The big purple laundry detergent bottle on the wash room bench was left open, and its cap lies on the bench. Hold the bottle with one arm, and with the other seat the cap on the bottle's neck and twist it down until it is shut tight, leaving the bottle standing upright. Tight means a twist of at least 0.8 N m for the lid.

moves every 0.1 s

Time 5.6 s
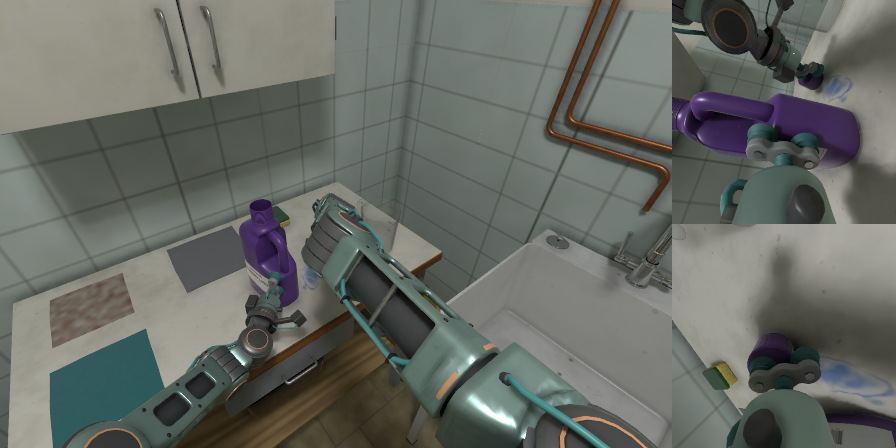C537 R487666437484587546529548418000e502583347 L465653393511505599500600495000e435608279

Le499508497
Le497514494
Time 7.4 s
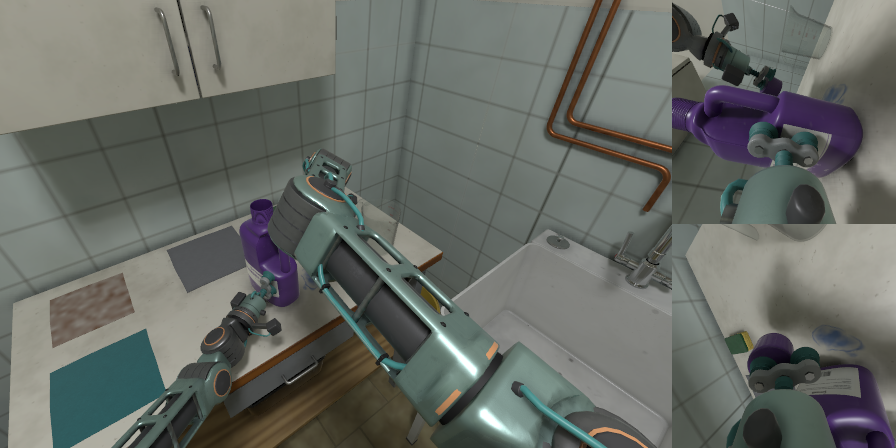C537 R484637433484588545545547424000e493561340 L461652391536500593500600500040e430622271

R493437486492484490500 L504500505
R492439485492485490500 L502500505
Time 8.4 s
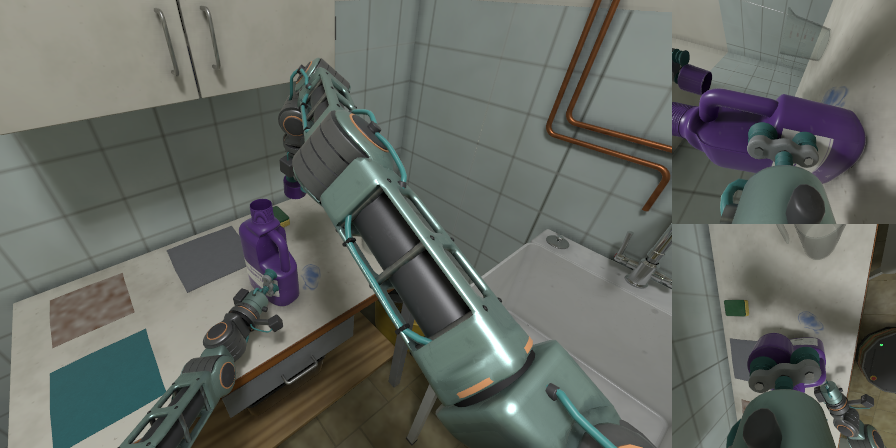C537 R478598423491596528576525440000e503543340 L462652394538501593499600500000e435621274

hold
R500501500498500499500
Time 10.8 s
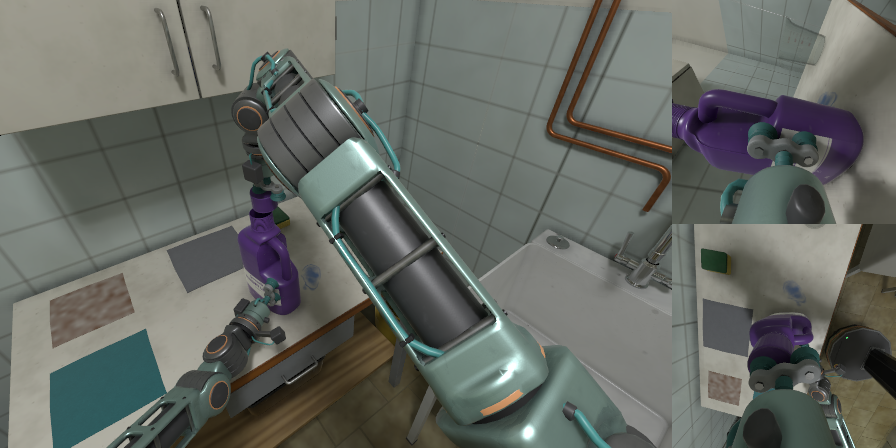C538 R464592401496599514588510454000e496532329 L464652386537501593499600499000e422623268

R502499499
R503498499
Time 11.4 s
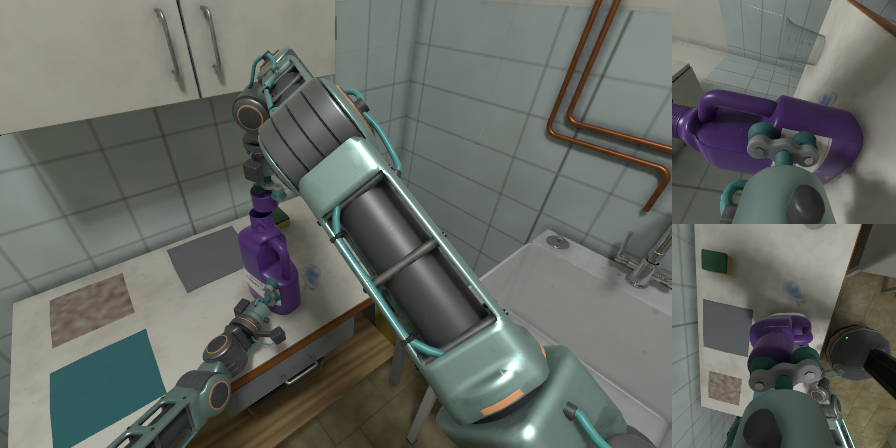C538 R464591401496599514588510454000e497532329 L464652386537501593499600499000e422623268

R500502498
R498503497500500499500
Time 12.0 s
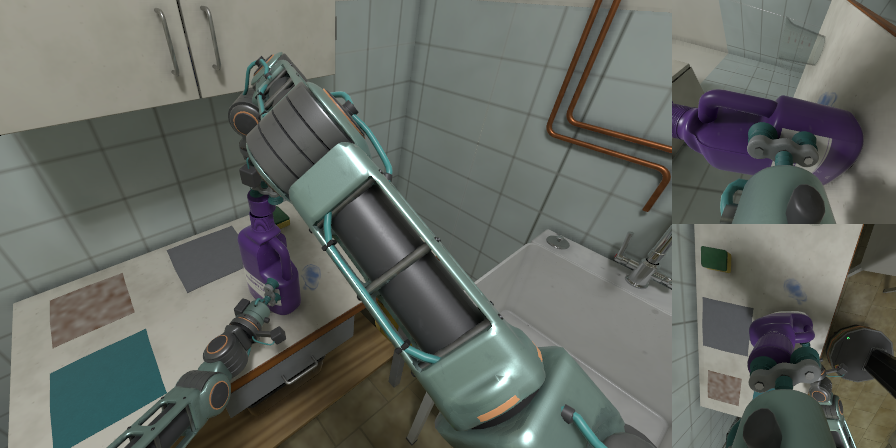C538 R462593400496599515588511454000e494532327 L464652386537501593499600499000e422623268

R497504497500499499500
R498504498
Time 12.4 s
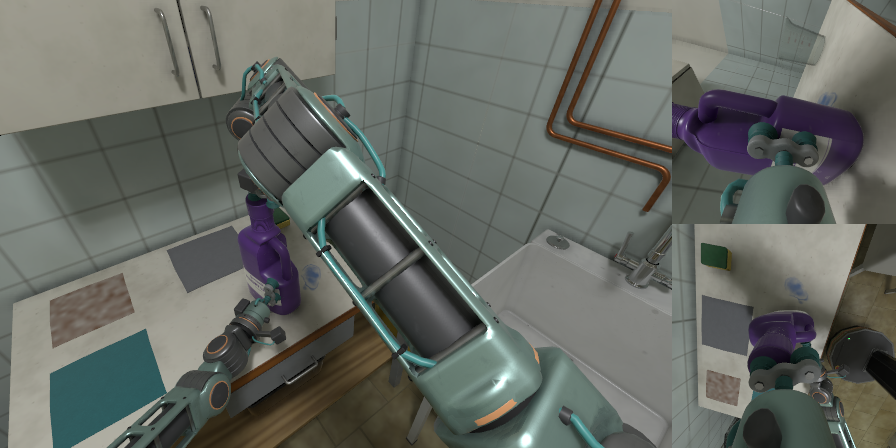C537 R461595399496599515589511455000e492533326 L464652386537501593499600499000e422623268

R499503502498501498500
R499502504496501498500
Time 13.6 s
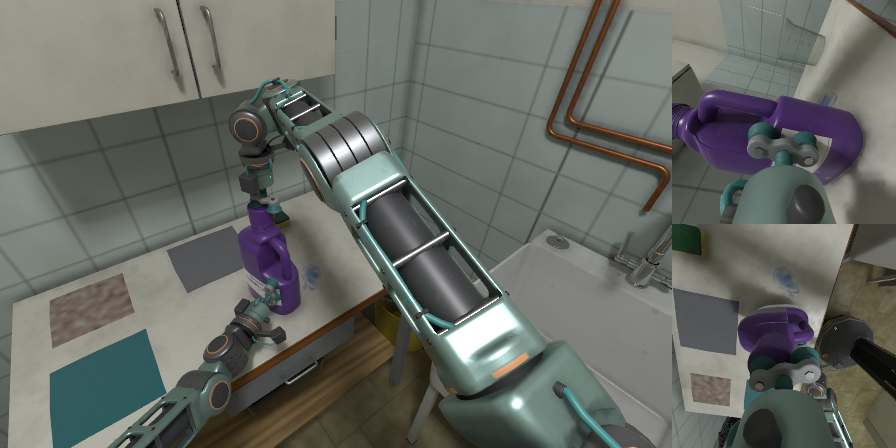C538 R461600401500600500589500454000e504543341 L464652386537501593499600499000e422623268

R501506499
R501506499
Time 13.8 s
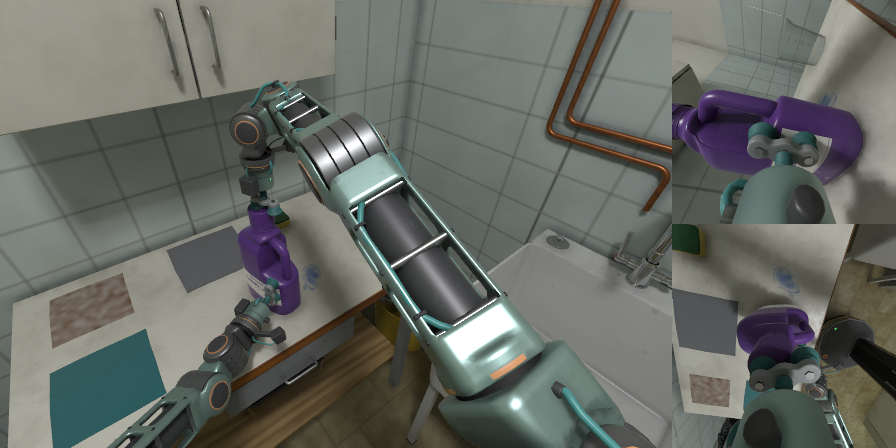C538 R461602401500600500589500454000e503544341 L464652386537501593499600499000e422623268

R500506500
R500506500
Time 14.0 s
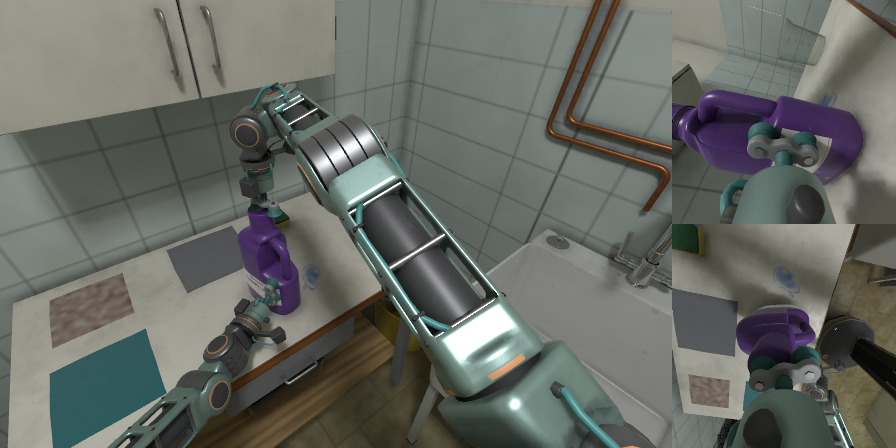C538 R460603401500600500589500454000e503544341 L464652386537501593499600499000e422623268

R501506499
R501506499
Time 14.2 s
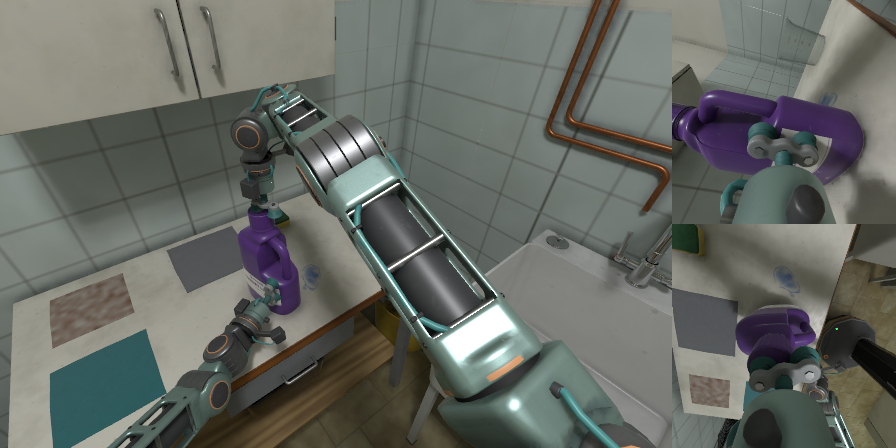C537 R460604402499600500589501454000e502544341 L464652387537501593499600499000e422623269

R501508500
R501509500
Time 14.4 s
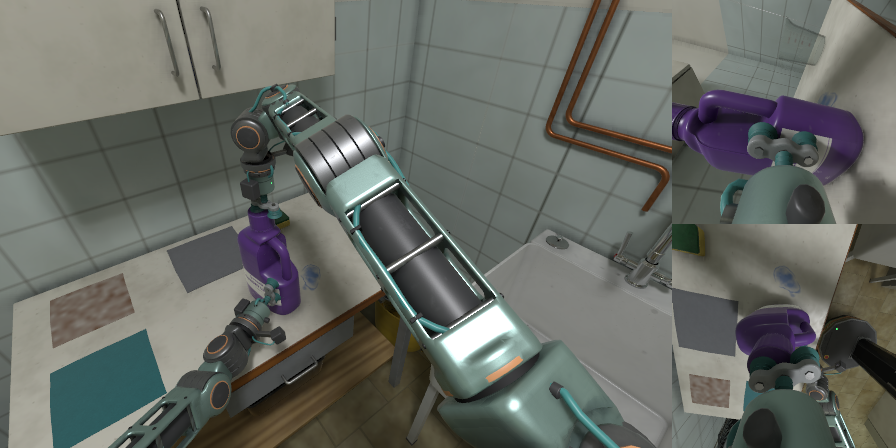C537 R460604402499600501589501454000e502544341 L464652387537501593499600499000e422623269

R500501501 L500501501500500500500
hold
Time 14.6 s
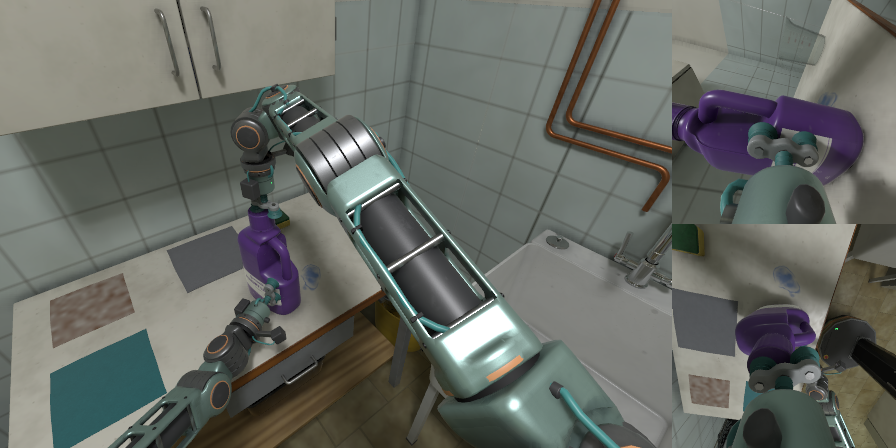C537 R460604402499600500589501454000e503544341 L464652387537501593499600499000e422623269

hold
hold
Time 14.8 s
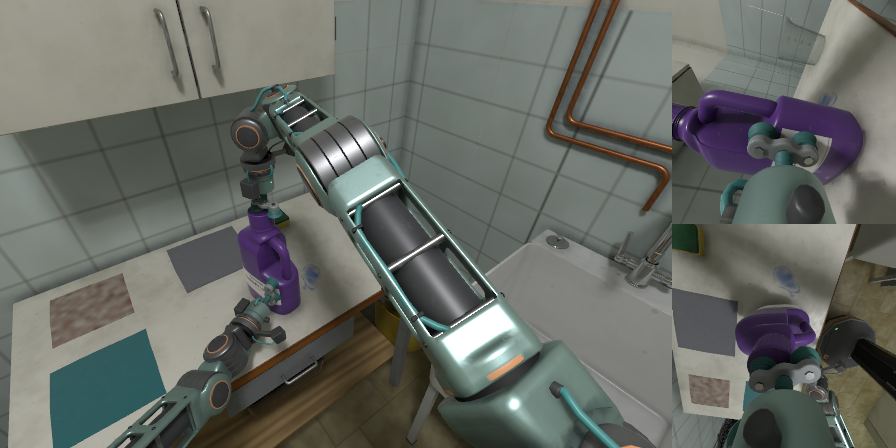C537 R460604402499600500589501454000e502545341 L464652387537501593499600499000e422623269

hold
hold
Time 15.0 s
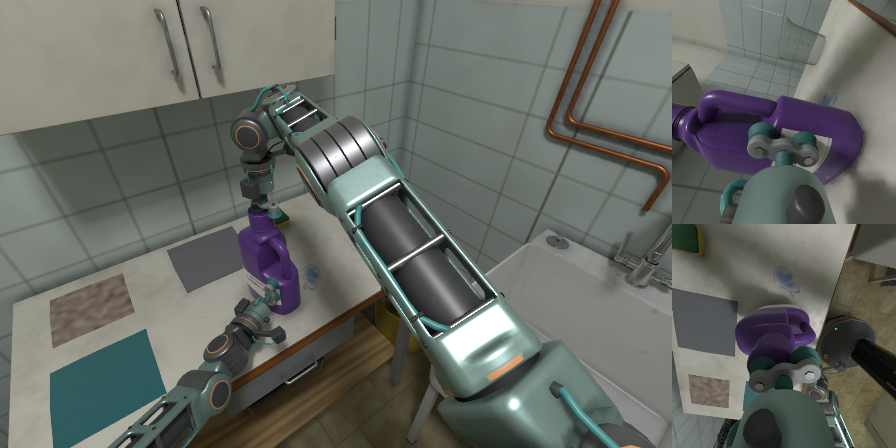C537 R460604402499600500589501454000e503545341 L464652387537501593499600499000e422623269

R500501499499511498500
R499501497499523498500
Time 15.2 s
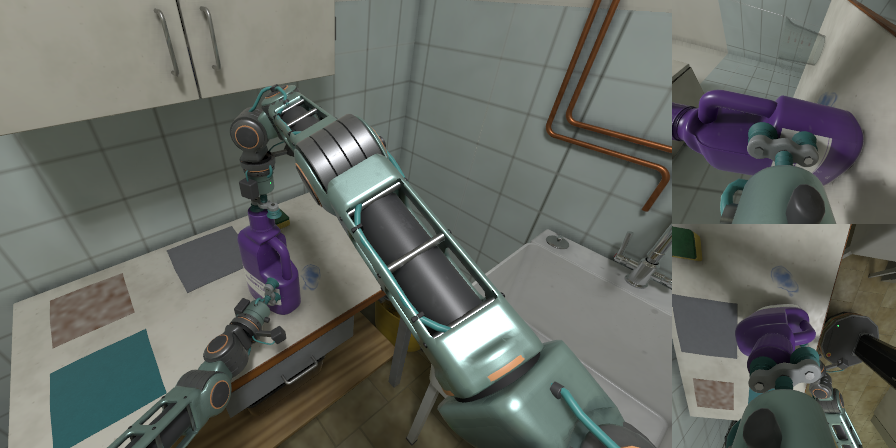C537 R460604401499600500584501445000e502544341 L464652387537501593499600499000e422623269

R497501496499536498500
R496501496500545498500
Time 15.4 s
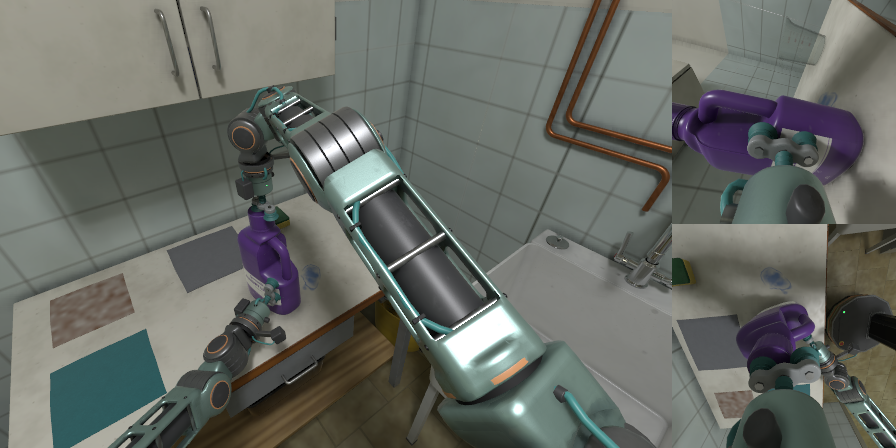C537 R460604401500600500565501424000e501541339 L464652387537501593499600499000e422623269

R495501496500549499500
R494501497499550499500
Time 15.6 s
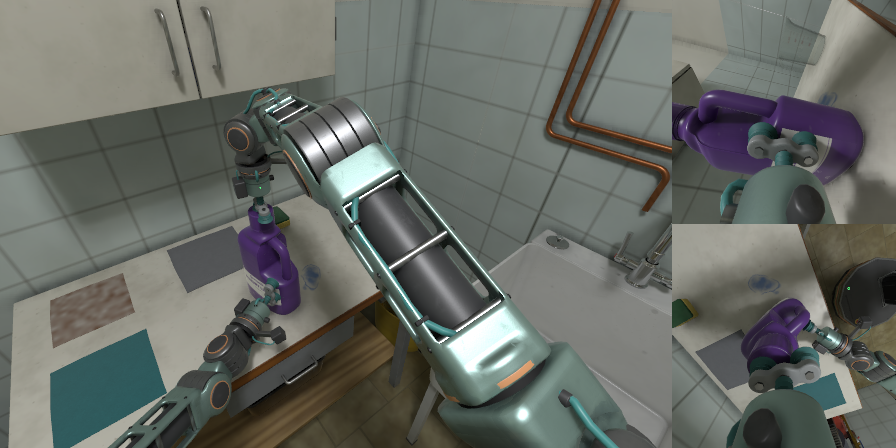C537 R458604400500600501534501406000e500538336 L464652387537501593499600499000e422623269

R494501499499550499500
R494501500499549499500 L500501501
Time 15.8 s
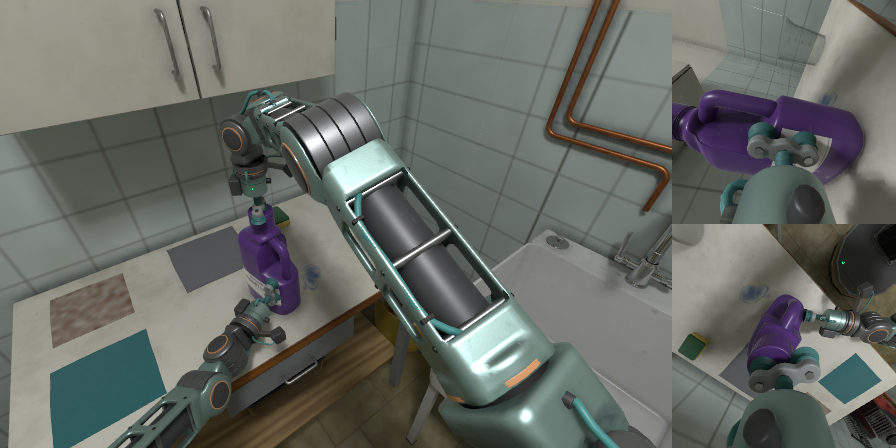C537 R457604399501600501498501400000e500536335 L464652387537501593499600499000e422623269

R494501501499549500500
R494501503499549500500
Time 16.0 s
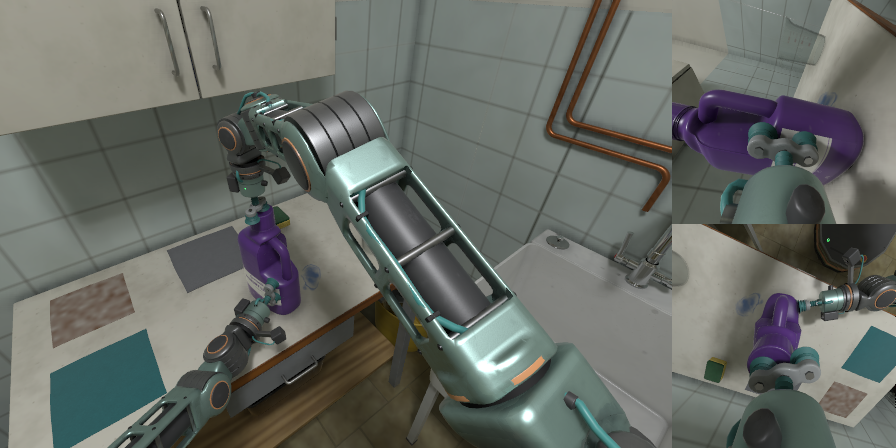C537 R456604400501600501463501407000e500535334 L464652387537501593499600499000e422623269

R495501504499550500500
R496501505500549500500
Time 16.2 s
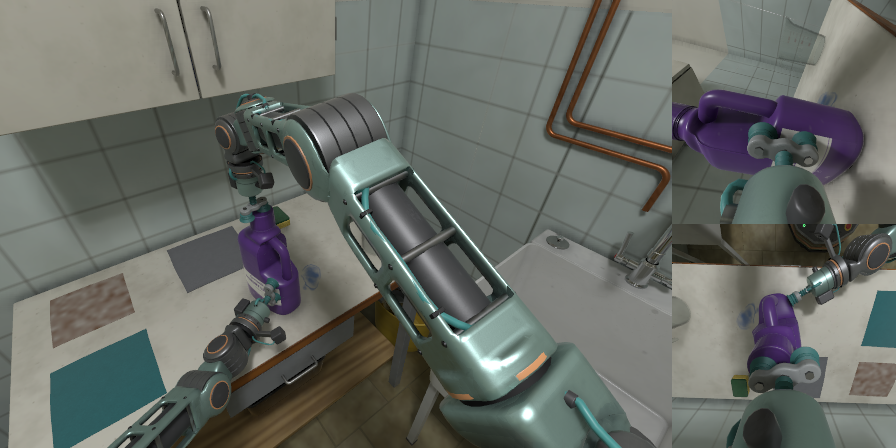C537 R455604400501600500440501420000e500536335 L464652387537501593499600499000e422623269

R497501505500549500500
R498501506500549500500
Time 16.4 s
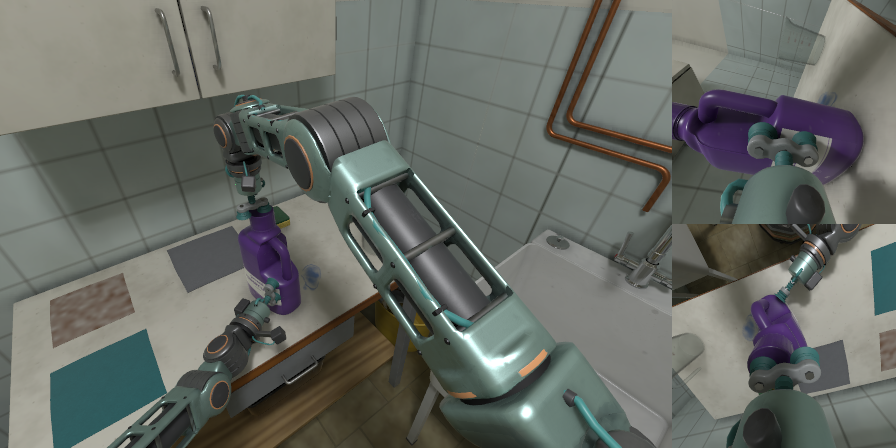C537 R454604401501600500411501454000e501537335 L464652387537501593499600499000e422623269

R499502506500549500500
R500503507501550500500
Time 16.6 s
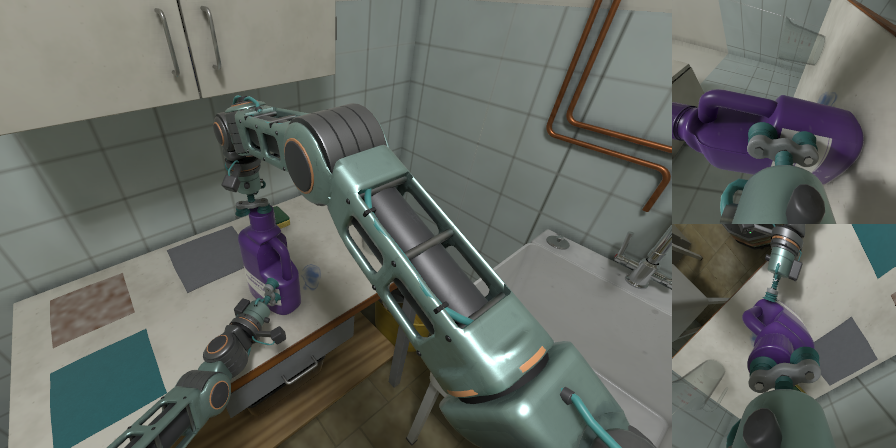C537 R453604402501600500402501480000e500538336 L464652386537501593499600499000e422623269

R501507506501549500500
R502510506501550500500
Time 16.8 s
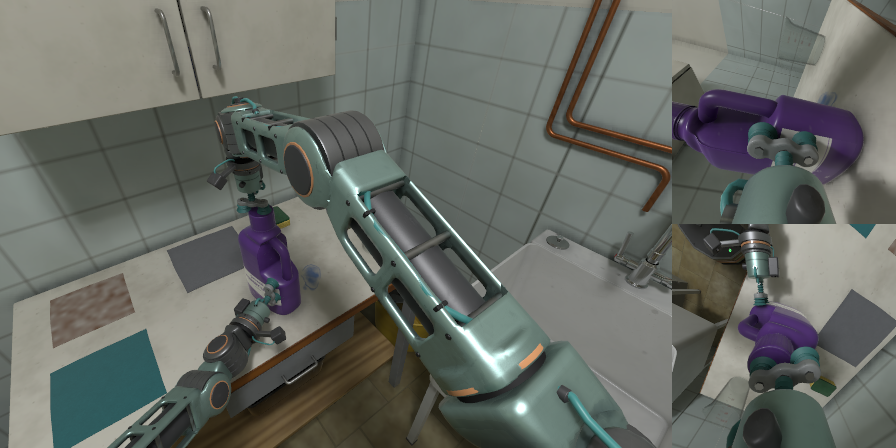C537 R453604404501600500403501524000e500540337 L464652387537501593499600499000e422623269

R504514506500549500500
R505518505500549500500
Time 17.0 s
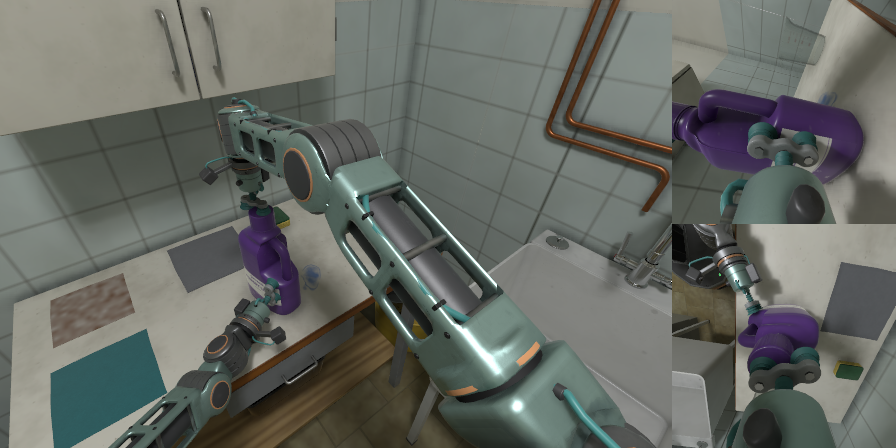C537 R454604406501600500413501549000e499543338 L464652387537501593499600499000e423623269

R506521505500549499500
R506524504500548499500e502508505
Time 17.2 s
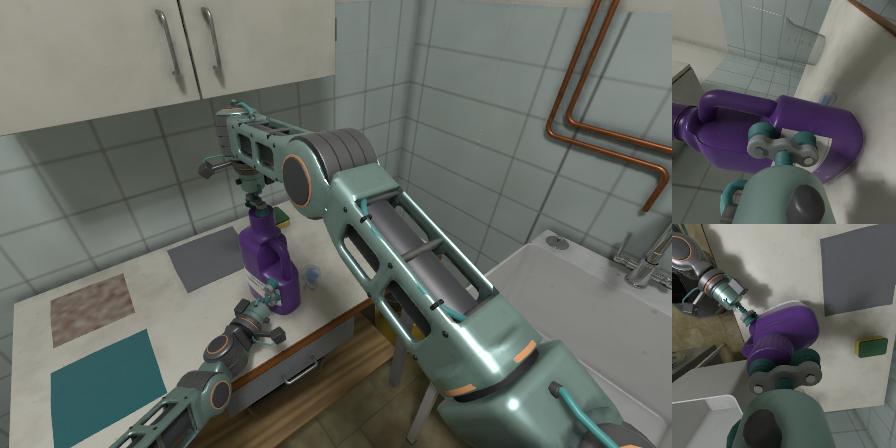C537 R455606407501600500443501582000e499546340 L464652387537501593499600499000e423623269

R506525503500545499500e503506505
R506524501501540499500e502508505
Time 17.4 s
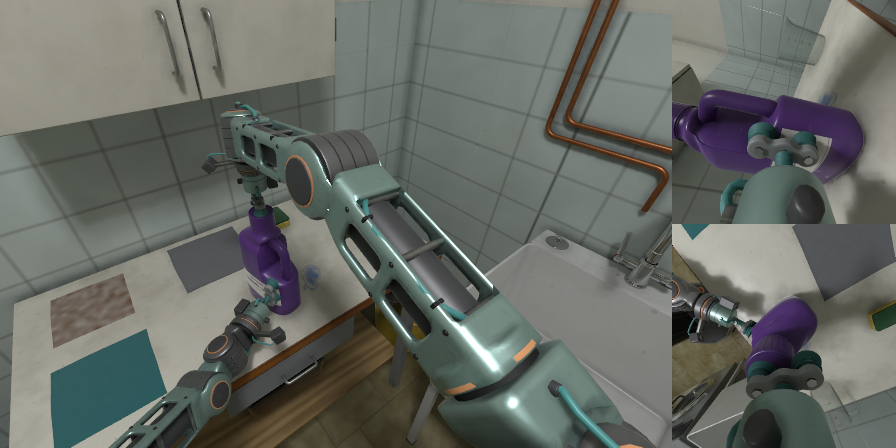C537 R456607408500600499471501596000e499546340 L464653387537501593499600499000e422623269

R506524500501534499500e500510504
R505525500501529498500e501509505
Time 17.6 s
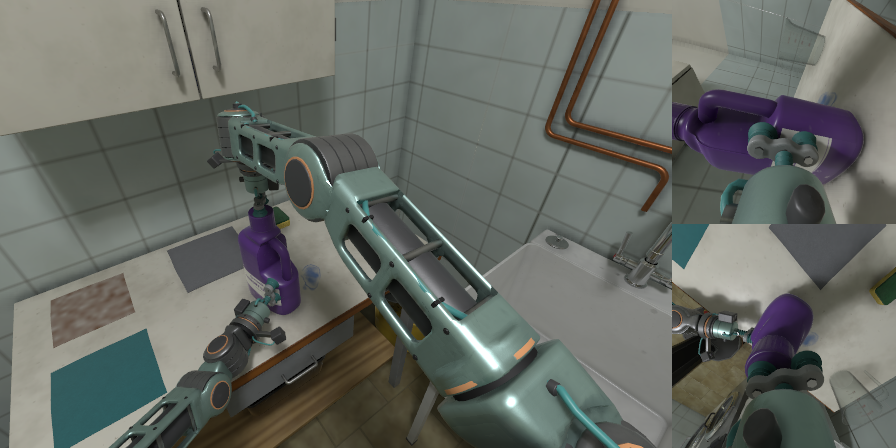C537 R457607408500600499495501600000e499548341 L464652387537501593499600500000e423624270

R504525501500524498500e501507504
R504525501500521498500e501508504
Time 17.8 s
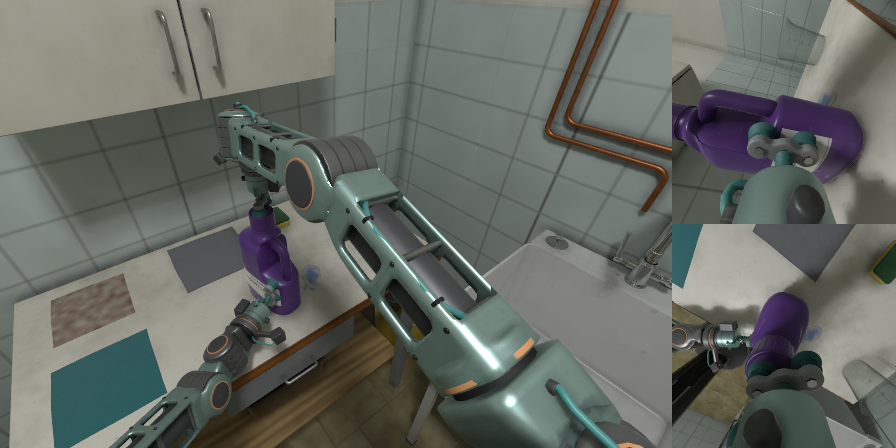C537 R458607408500600499512501599000e499548341 L464652387537501593499600499000e422623270

R503525500500519498500e500509504
R502525499501518498500e499508503
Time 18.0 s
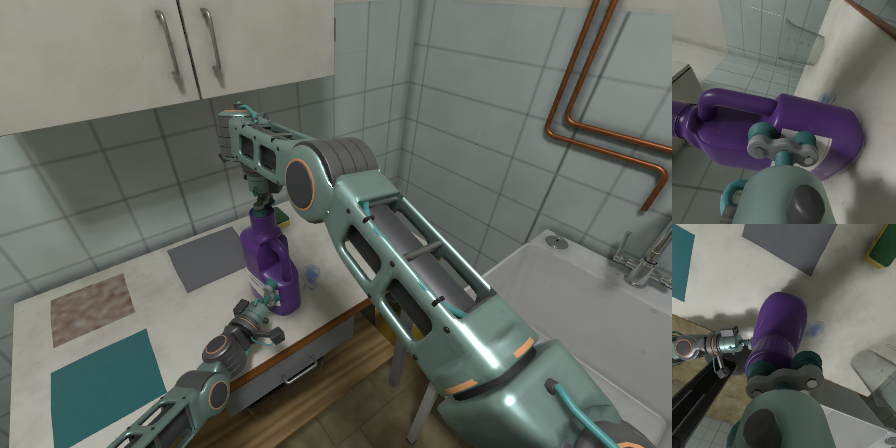C537 R458607408499600499524501597000e499549342 L463652387537501593499600499000e421623270

R501525500501516498500e499508503
R500525500500514498500e498509502
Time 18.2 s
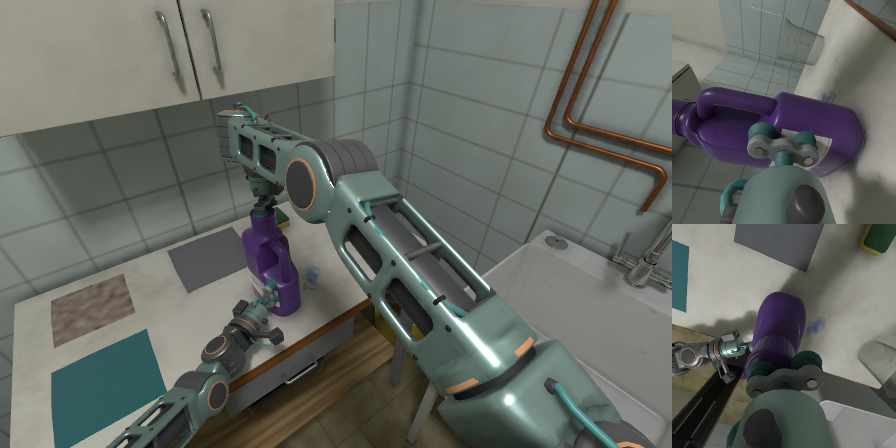C537 R459607408499600499534501594000e499549342 L463653387537502593499600498000e421623270

R498525501500510498500e499508502
Re499507502
